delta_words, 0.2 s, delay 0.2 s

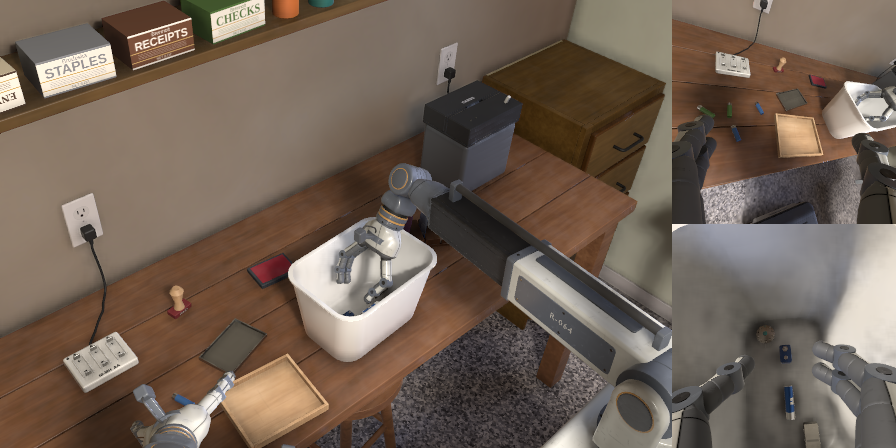R 69 1054 1043, -40 84 -36, -67 -1 74, 55, tips 0 -37 145, 12 35 147, -12 35 147. L -201 896 632, -10 58 81, 84 -39 39, 126, tips 0 75 145, 12 -74 147, -12 -74 147. Camera 1176, 2 65 76, 100 -2 0

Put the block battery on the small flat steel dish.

R left 6 down 28 near 5 ccw 2 open 1t500501500i500500500m500500500 L right 0
